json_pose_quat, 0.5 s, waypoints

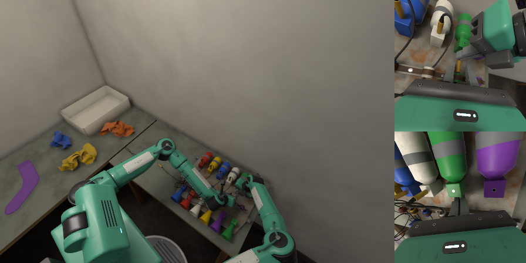R 683 -140 30, -5 31 -95, 14 -94 -32, 2. L 639 -138 51, 73 -12 -67, 14 -94 32, 26. Base. Camera 154 -285 1145, 48 44 -76, 69 -73 1
{"right": {"position": [0.683, -0.140, 0.030], "rotation": [0.159, -0.984, -0.074, 0.016], "gripper": 0.002}, "left": {"position": [0.639, -0.138, 0.051], "rotation": [0.121, 0.905, 0.129, 0.387], "gripper": 0.026}, "base": [0.000, 0.000, 0.000]}

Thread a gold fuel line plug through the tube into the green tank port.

{"right": {"position": [0.685, -0.139, 0.032], "rotation": [0.159, -0.984, -0.074, 0.012], "gripper": 0.000}, "left": {"position": [0.641, -0.139, 0.047], "rotation": [0.121, 0.905, 0.129, 0.386]}}
